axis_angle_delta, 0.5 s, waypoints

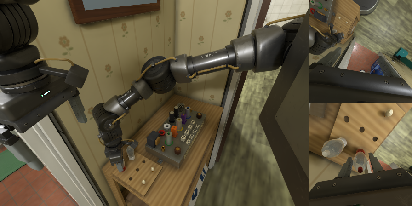R 604 -125 60, 0 0 -100, -47 88 0, 49. L 559 62 453, 0 0 -100, 0 100 0, 110. Base. Camera 308 203 671, 26 -78 -58, -96 -28 -6

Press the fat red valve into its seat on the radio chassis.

right position: 0.1 0.0 0.0; gripper: 2.5
left position: 0.0 0.0 0.0
base: 0.0 0.0 0.0
